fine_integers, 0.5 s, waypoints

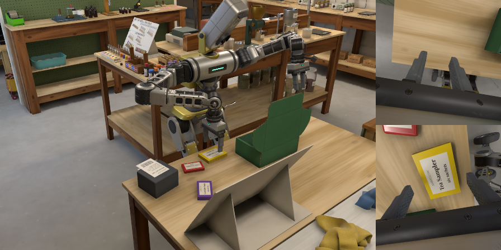R 399 -252 64, 0 0 -100, -100 3 0, 95. L 404 290 215, 26 0 -97, 0 -100 0, 40. Base. Camera 1437 -1091 842, -74 50 -46, 57 82 -1
39922,-25158,6430,21921,-22482,33,9489,40444,29050,21537,31103,-20,4087,4035,0,0,0

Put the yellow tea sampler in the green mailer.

39803,-25089,1359,22619,-21755,19,9490,40476,29034,21541,31105,-21,4085,4035,1,-1,-1
